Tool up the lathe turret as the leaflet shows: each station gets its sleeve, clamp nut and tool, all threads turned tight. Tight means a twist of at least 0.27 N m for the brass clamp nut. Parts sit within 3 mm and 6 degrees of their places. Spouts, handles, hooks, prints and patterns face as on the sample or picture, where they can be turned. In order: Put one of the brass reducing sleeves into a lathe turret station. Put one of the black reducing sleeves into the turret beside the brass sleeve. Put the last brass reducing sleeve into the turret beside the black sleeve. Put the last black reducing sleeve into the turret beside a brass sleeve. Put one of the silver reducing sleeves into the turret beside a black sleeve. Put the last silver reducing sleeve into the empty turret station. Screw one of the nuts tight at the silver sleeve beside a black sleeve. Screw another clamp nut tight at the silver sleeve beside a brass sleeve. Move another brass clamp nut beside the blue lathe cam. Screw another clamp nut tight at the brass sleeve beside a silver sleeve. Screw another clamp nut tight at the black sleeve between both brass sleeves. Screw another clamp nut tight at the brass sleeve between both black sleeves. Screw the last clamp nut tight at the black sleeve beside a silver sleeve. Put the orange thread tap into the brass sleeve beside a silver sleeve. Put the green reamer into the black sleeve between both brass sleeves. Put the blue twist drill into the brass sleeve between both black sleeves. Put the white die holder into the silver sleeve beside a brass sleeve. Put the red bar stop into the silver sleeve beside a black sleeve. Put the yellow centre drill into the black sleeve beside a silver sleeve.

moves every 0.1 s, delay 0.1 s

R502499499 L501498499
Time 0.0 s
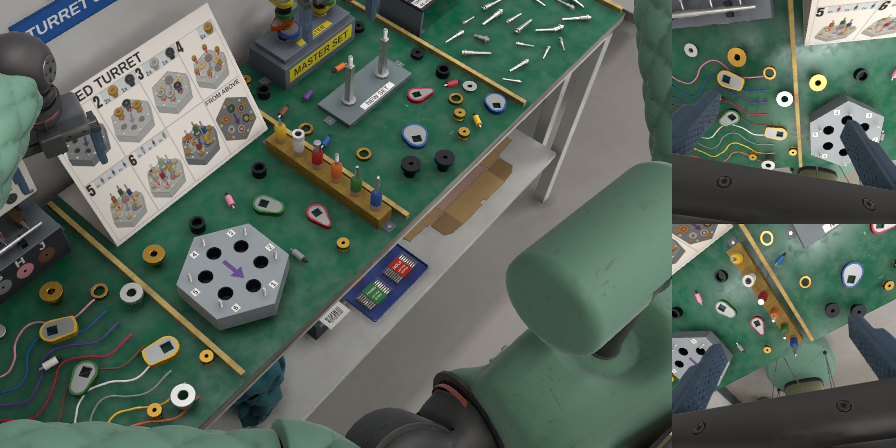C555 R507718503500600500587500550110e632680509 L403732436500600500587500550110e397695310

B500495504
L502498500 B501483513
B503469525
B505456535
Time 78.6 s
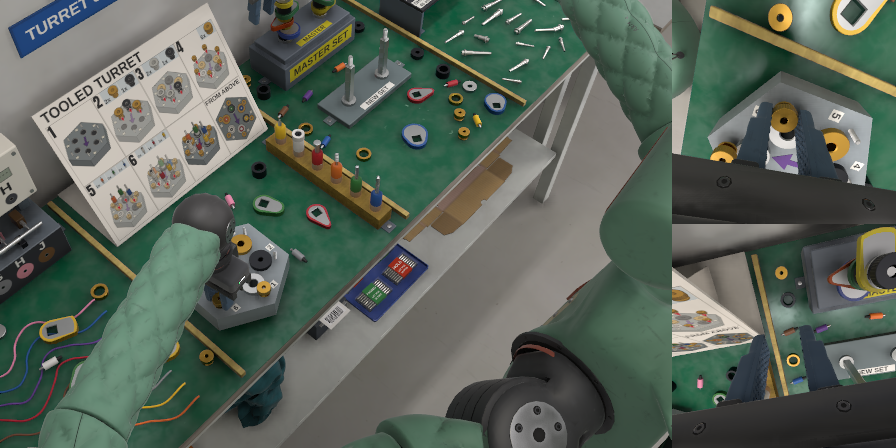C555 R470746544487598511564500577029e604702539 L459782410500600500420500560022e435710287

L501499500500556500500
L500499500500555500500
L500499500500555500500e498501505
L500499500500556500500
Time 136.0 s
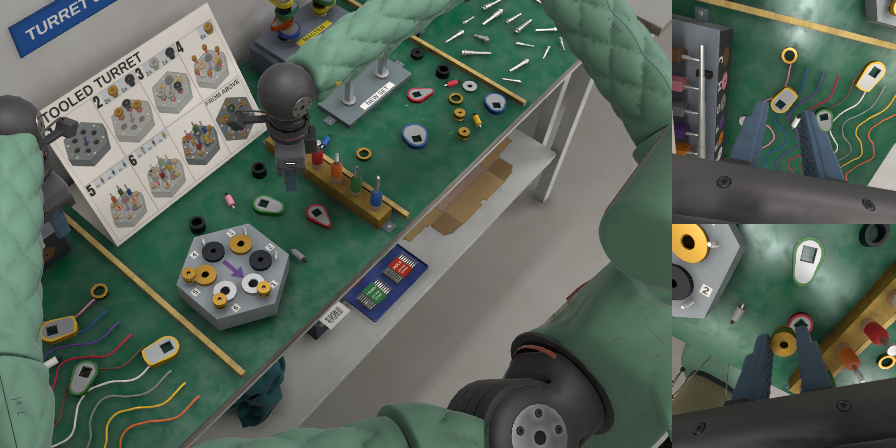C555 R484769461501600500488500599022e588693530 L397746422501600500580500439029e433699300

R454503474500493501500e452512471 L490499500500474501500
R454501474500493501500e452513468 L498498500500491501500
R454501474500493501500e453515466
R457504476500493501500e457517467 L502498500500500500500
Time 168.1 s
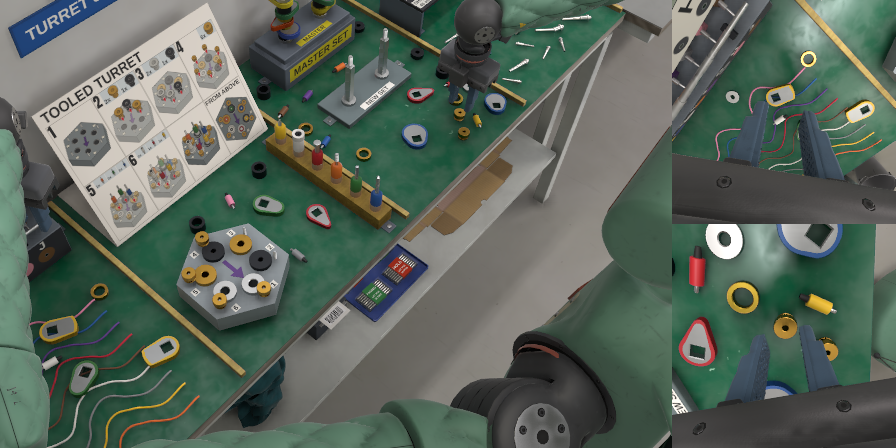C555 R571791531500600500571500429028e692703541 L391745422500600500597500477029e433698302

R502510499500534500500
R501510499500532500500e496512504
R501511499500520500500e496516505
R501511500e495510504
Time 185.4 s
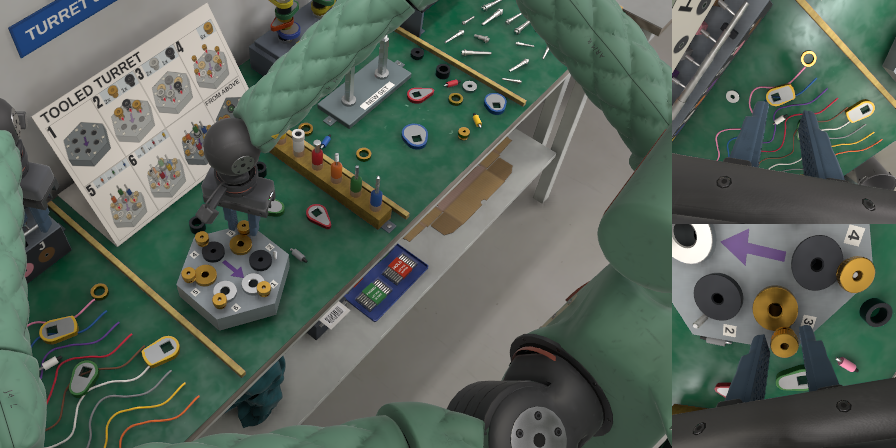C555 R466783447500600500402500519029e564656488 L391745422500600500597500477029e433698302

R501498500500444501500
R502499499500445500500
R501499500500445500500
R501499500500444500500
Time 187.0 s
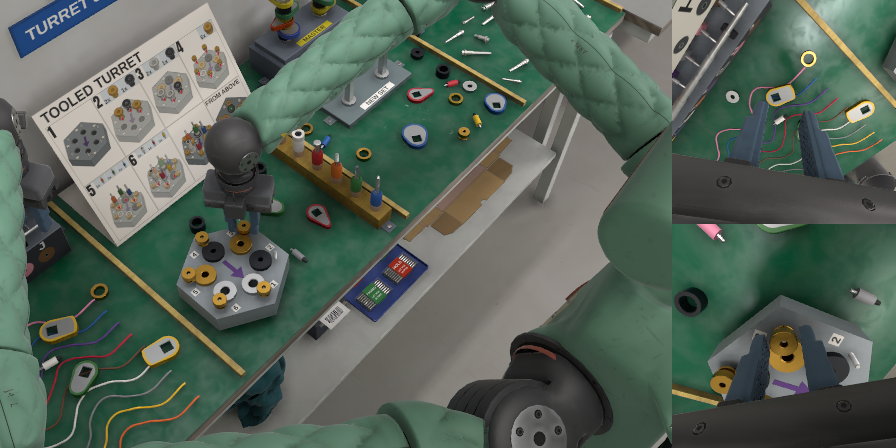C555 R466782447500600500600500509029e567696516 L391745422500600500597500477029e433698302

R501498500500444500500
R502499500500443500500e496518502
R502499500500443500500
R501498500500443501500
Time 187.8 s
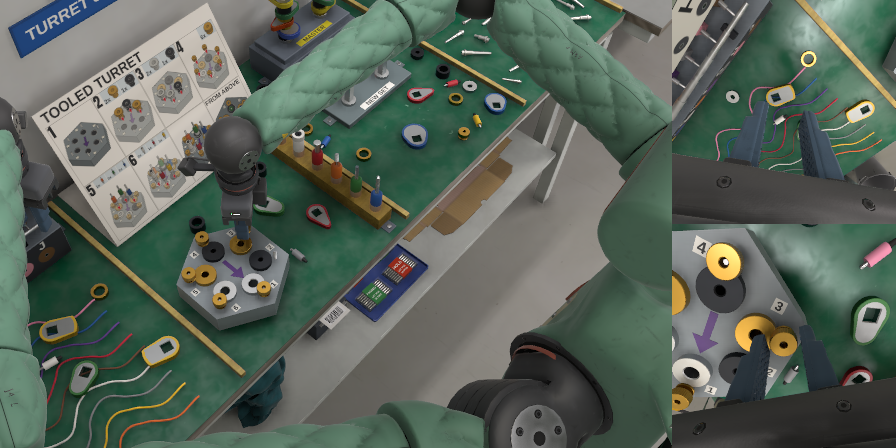C555 R466782447500600500480500598029e568707520 L391745422500600500597500477029e433698302

R502499499500468500500
R501498500500489500500
hold
hold
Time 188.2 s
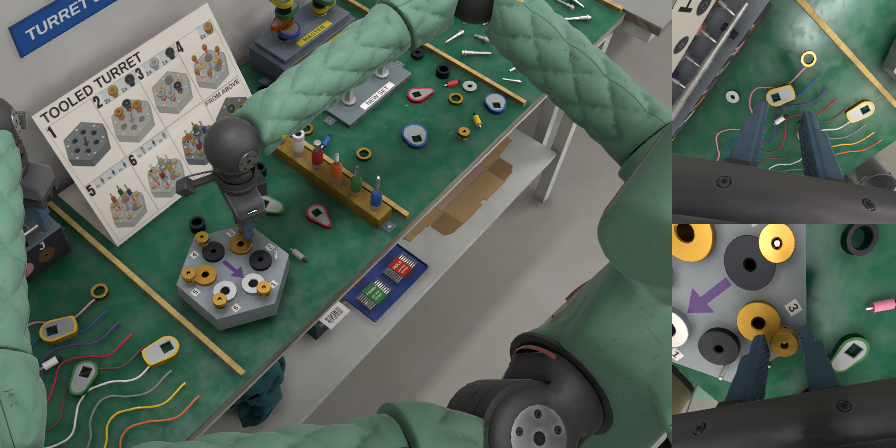C555 R466782447500600500453501588029e568709520 L391745422500600500597500477029e433698302

R501498500500500501471
hold
hold
hold
R502499500500504500500e495500496
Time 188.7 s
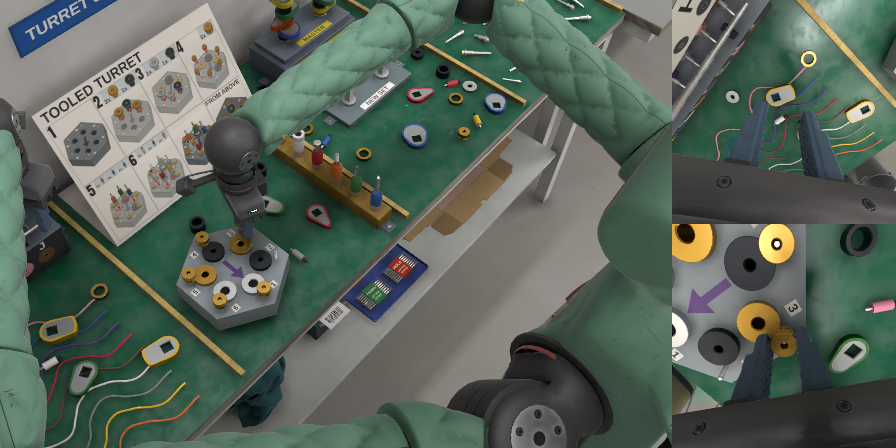C555 R466782447500600500453500588022e568709520 L391745422500600500597500477029e433698302

R502499500500523500500
R502499500500544500500
R502499500500555500500
R502499499500556499500e495492494
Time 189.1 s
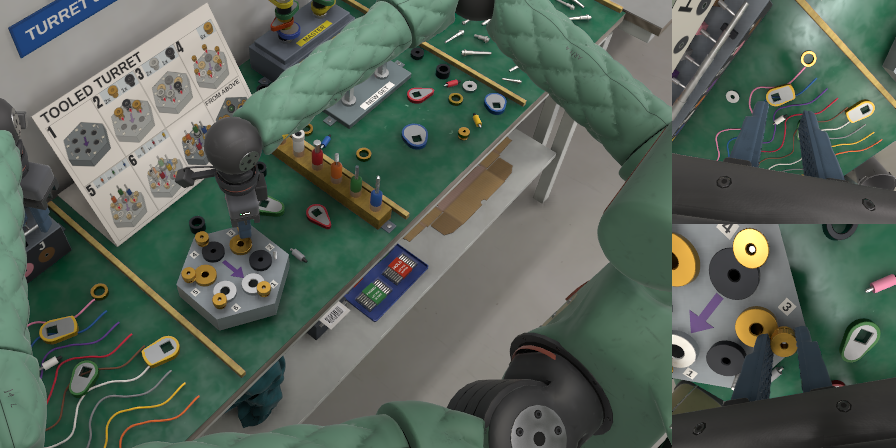C555 R466782447500600500484500599022e568707520 L391745422500600500597500477029e433698302

R502499499500555499500
R502499499500557500500
R502499499500556500500
R502499499500557500500e495493494
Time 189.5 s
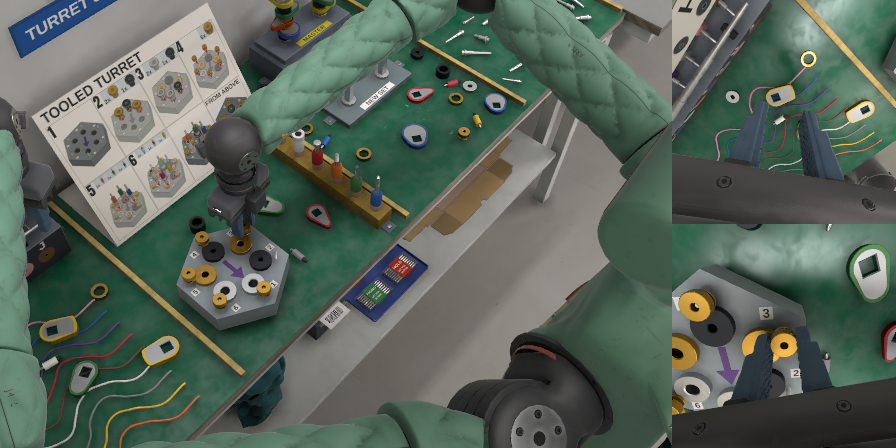C555 R466782447500600500562500578022e568702518 L391745422500600500597500477029e433698302

R502499499500555500500
R501499499499557500500e494490492
R501499499499555500500
R501499499500557500500
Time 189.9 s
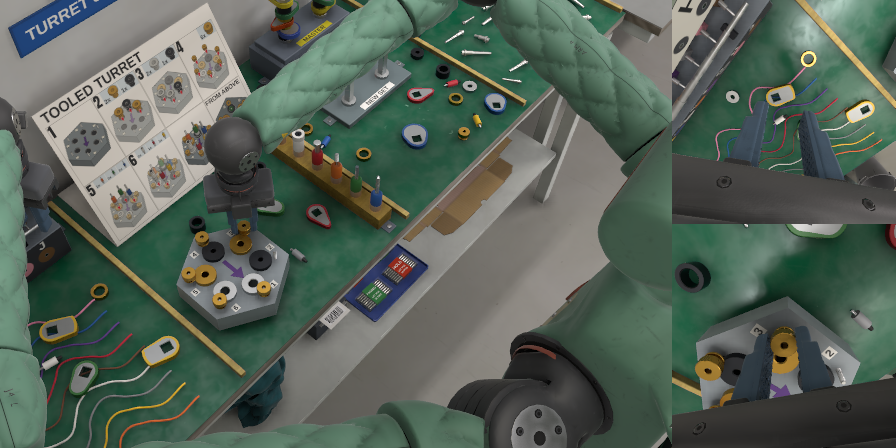C555 R466782447500600500600500507022e567696516 L391745422500600500597500477029e433698302

R501499499500556500500e494490491
R501499499500555500500
R501499499500556500500e494489490
R501499499500556500500
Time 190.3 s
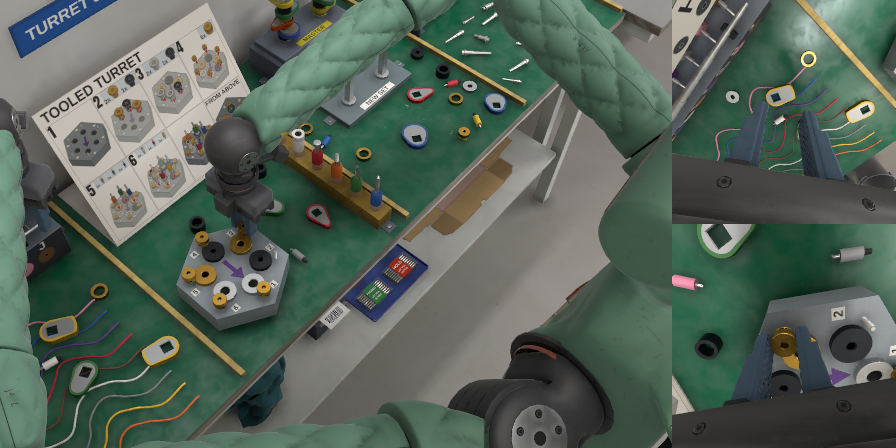C555 R466782447500600500572500430022e567689513 L391745422500600500597500477029e433698302

R501499499500555500500e494486488
R501499499500557500500
R500499499500556500500e493485486
R500499499500555500500
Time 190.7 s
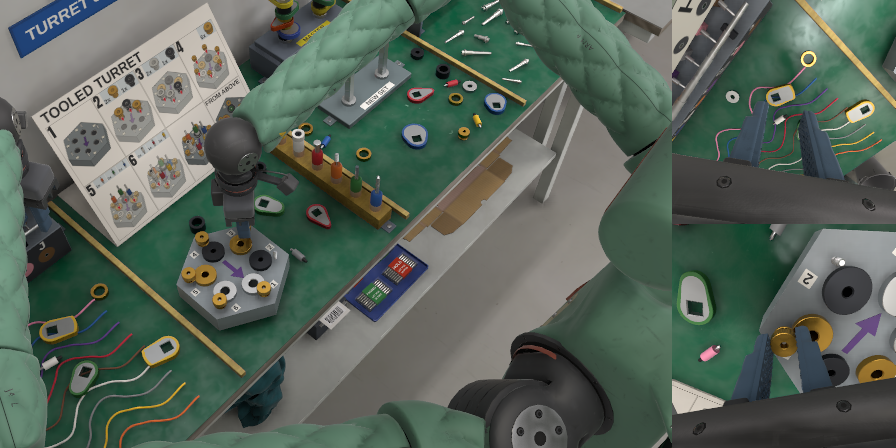C555 R466783447500600500496500400022e566680509 L391745422500600500597500477029e433698302

R500499499500556500500e493484483
R501499500500556500500
R501499500500556500500
R501499500500556500500e491481478
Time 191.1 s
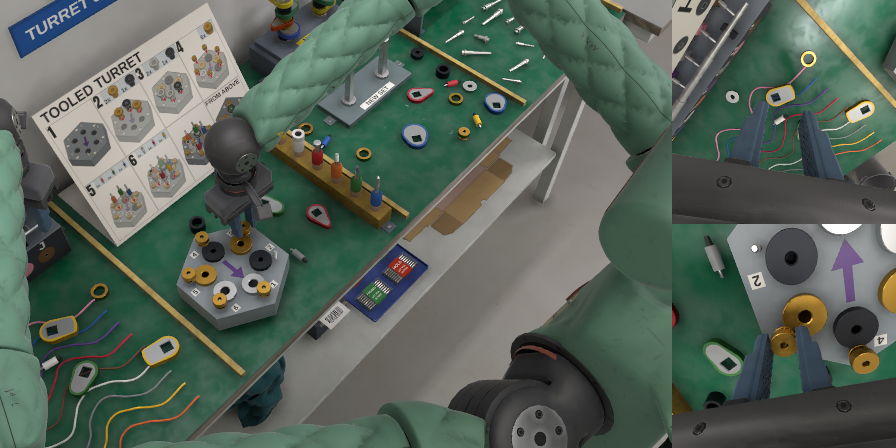C555 R466783447500600500424500435022e566671502 L391745422500600500597500477029e433698302

R501499500500557500500
R501499500501555500500
R501499500501555500500
R501499500500552500500
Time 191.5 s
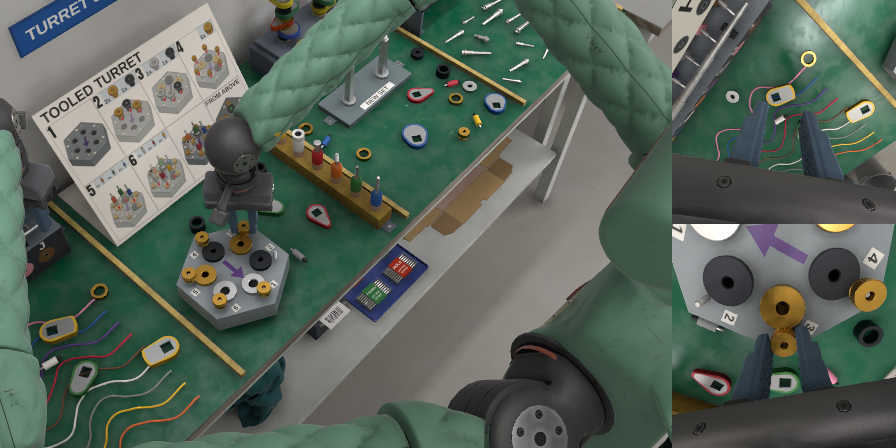C555 R466783447500600499401500513022e564660492 L391745422500600500597500477029e433698302

R501499500500533500500
hold
hold
R501499500500500500500
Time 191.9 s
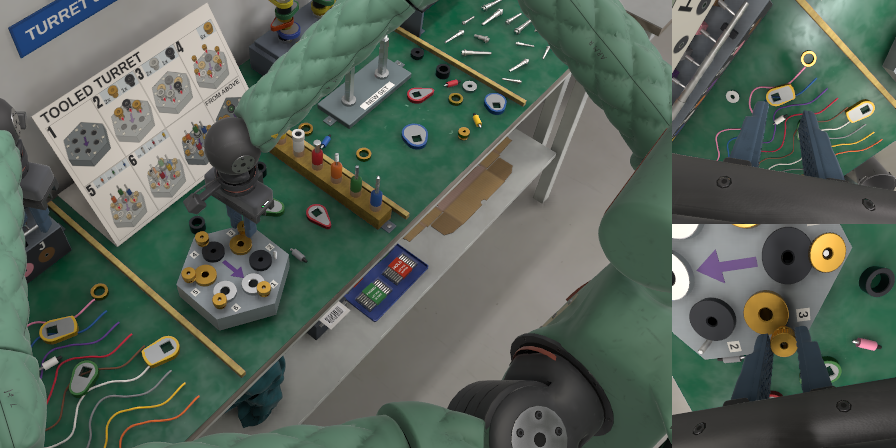C555 R466783447500600499419500559022e563654485 L391745422500600500597500477029e433698302

hold
R501499500500500500510
R501499500500499500507
hold
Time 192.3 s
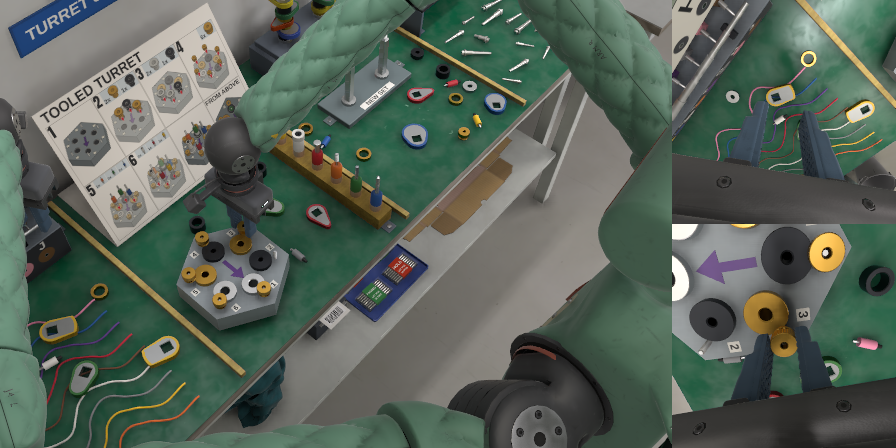C555 R466783447500600499420500560031e563653484 L391745422500600500597500477029e433698302

hold
R502498500500496500500
R502498500500477500500
R502498500500456500500
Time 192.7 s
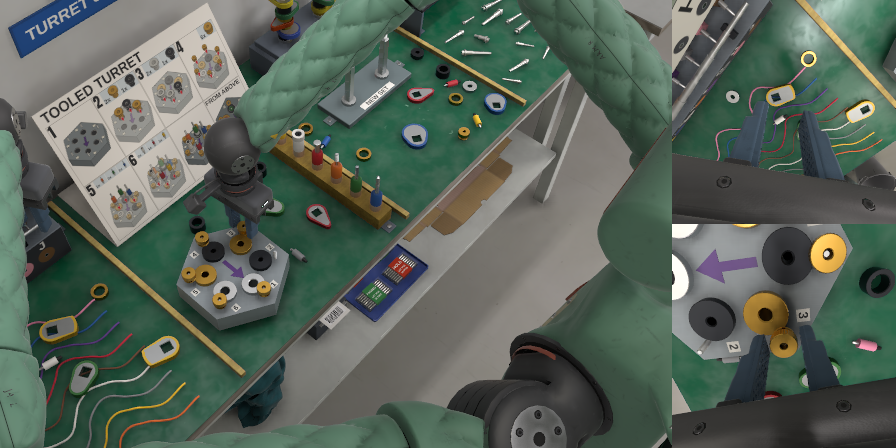C555 R466783447500600499418500557029e563654485 L391745422500600500597500477029e433698302

R501499501500446500500
R501499500500445501500
R501499499500445501500
R502499499501444500500
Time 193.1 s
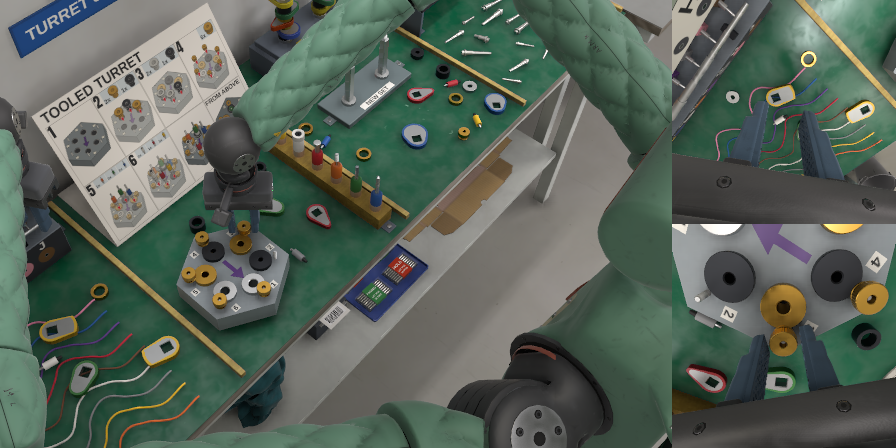C555 R466783447500600499401500488029e565664496 L391745422500600500597500477029e433698302

R501499500500445500500e496530517
R501498500500445500500
R501498500500444501500
R502499500500444501500
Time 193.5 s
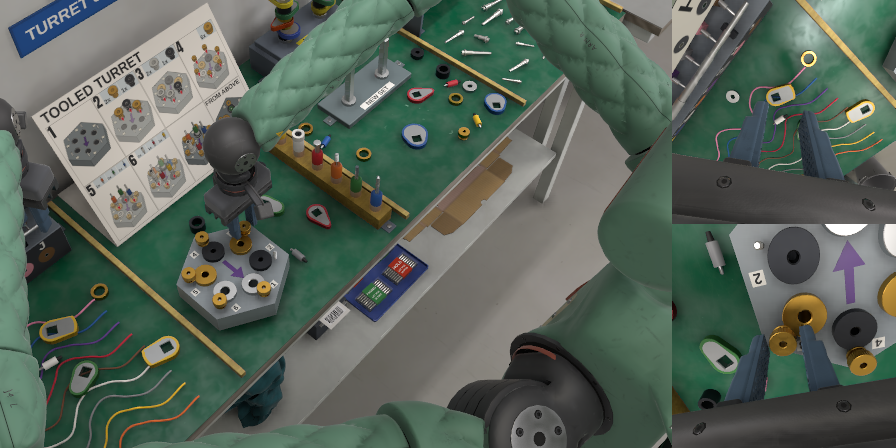C555 R466782447500600500442500419029e566674505 L391745422500600500597500477029e433698302

R502499500500444500500
R501499499500444500500e496526509
R501499500500445500500
R501498500500445500500
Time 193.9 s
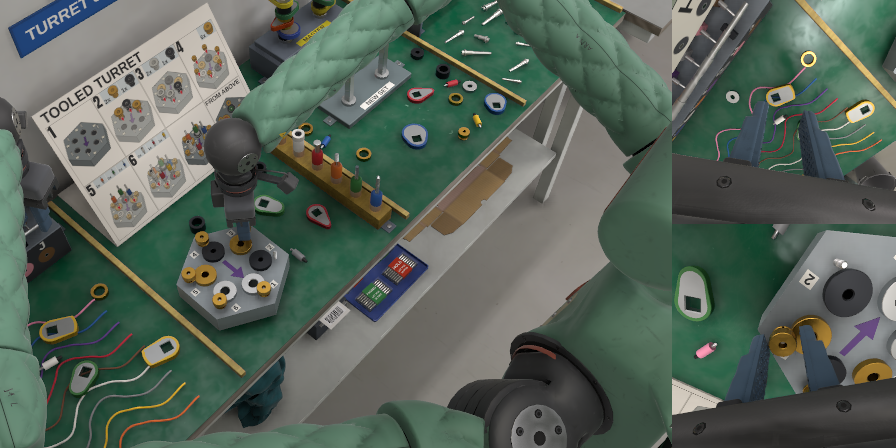C555 R466783447500600500532500405029e567686512 L391745422500600500597500477029e433698302

R501498500500445500500e496524507
R501499500500444500500
R501499500500444500500e496522505
R501499499499444500500
